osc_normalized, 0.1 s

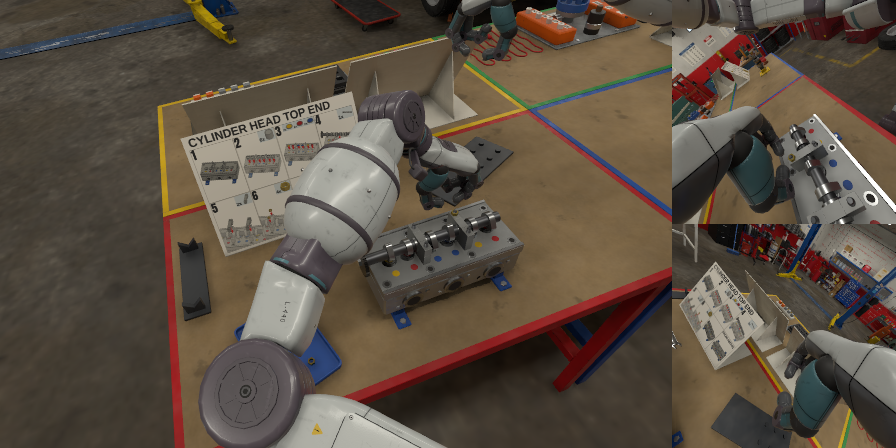R 798 -258 363, -1 0 -100, 98 20 -1, 13, tips 24 35 134, 26 82 135, 9 55 92. L 657 -48 177, 1 -1 -100, 31 95 -1, 7, tips 24 -39 133, 26 -79 135, 9 -55 92. Base. Camera 304 428 752, 58 -35 -73, -59 -80 -9

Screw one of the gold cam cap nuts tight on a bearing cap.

[0.000, 0.000, 0.000, 0.000, 0.000, 0.000, 0.78, 0.000, 0.000, 0.000, 0.000, 0.000, 0.000, 0.000, 0.000, 0.000, -0.005, -0.002, -0.004, 0.002, 0.002, 0.109, 0.88, 0.000, 0.000, 0.000, 0.000, 0.000, 0.000, 0.000, 0.000, 0.000, 0.000, 0.000, 0.000]
